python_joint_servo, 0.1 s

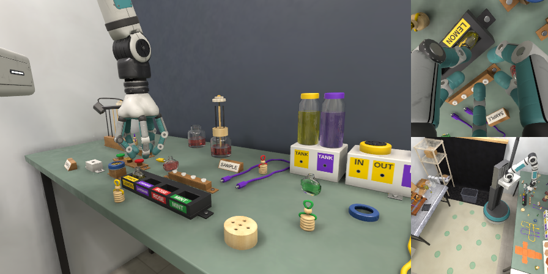R joints -38 32 128 1 19 16, 372 245 91, 0 1 -100, 93 38 0, 43, tips 0 -30 146, 28 -9 146, 17 23 146, -17 24 146, -28 -9 146. Torso joints 764. Base. Camera 349 -372 249, 30 93 -21, 95 -31 -5
arm.servo_j([-0.667, 0.561, 2.242, 0.009, 0.330, 0.271])
arm.gripper.move(0.043)
arm.move_thumb(0.000, -0.030, 0.146)
arm.move_index(0.028, -0.009, 0.146)
arm.move_middle(0.017, 0.023, 0.146)
arm.move_ring(-0.017, 0.024, 0.146)
arm.move_little(-0.028, -0.009, 0.146)
torso.move(0.764)
base.move(0.000, 0.000, 0.000)

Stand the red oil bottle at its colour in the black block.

arm.servo_j([-0.669, 0.592, 2.105, 0.008, 0.439, 0.161])
arm.gripper.move(0.060)
arm.move_thumb(0.000, -0.038, 0.146)
arm.move_index(0.036, -0.012, 0.146)
arm.move_middle(0.022, 0.031, 0.146)
arm.move_ring(-0.022, 0.031, 0.146)
arm.move_little(-0.036, -0.012, 0.146)
